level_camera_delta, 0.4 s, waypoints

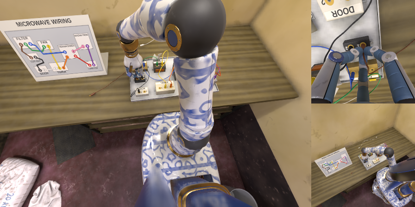R -108 546 421, 0 100 -1, -82 0 57, 1, tips 0 -9 147, 8 5 147, -6 3 147. Base. Head -7 66. Camera 1455, 0 91 41, 100 0 0

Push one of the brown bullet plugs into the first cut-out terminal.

R500509499500500500499t500512494i484490490m514492491 B500500500
